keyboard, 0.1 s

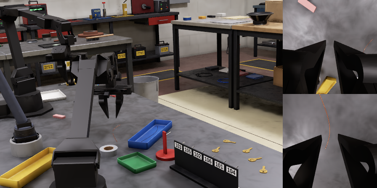R -130 439 1386, -1 100 0, -99 -1 12, 27. L -291 331 1495, 0 100 -3, 100 0 -9, 13. Camera 497, -2 26 97, 100 6 0

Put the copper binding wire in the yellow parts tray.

R> x5
